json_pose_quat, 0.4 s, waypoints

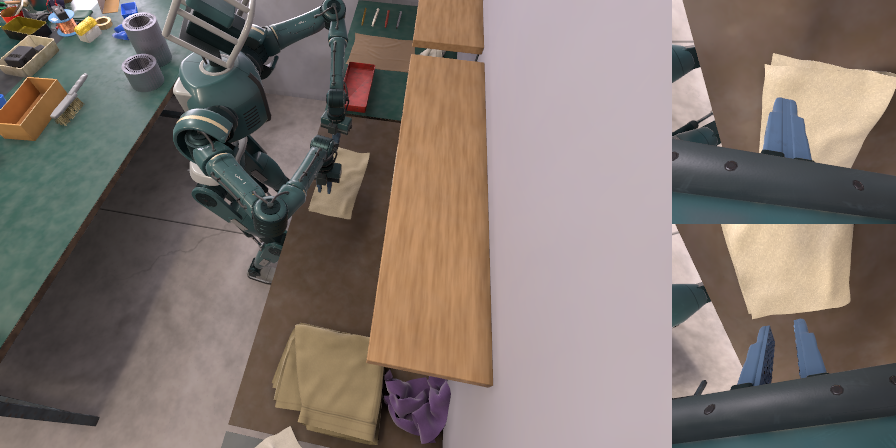R 370 -132 902, 0 0 -100, 100 0 0, 22. L 361 147 852, 0 0 -100, 97 -24 0, 0. Base. Camera 548 -892 1929, -9 52 -85, 98 18 0
{"right": {"position": [0.370, -0.132, 0.902], "rotation": [0.001, 0.707, 0.708, -0.001], "gripper": 0.022}, "left": {"position": [0.361, 0.147, 0.852], "rotation": [0.002, 0.787, 0.617, 0.001], "gripper": 0.000}, "base": [0.000, 0.000, 0.000]}

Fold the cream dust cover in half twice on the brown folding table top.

{"left": {"position": [0.356, 0.152, 0.823], "rotation": [0.001, 0.851, 0.526, 0.000]}}
